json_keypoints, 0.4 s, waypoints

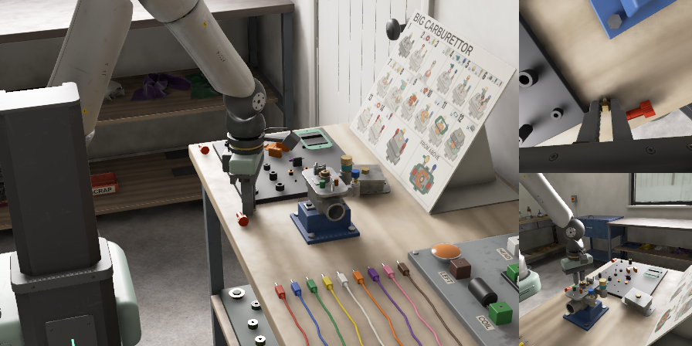R 135 -357 864, 0 0 -100, -91 41 0, 13. Camera -1285 -23 1649, 87 -22 -44, -26 -96 -3
{"arm": {"points": [135.5, -357.3, 983.7, 150.3, -363.6, 863.7, 120.4, -350.3, 863.7]}}

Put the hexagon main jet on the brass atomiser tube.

{"arm": {"points": [79.5, -394.7, 1032.1, 130.0, -383.9, 922.8, 107.0, -366.3, 917.9]}}
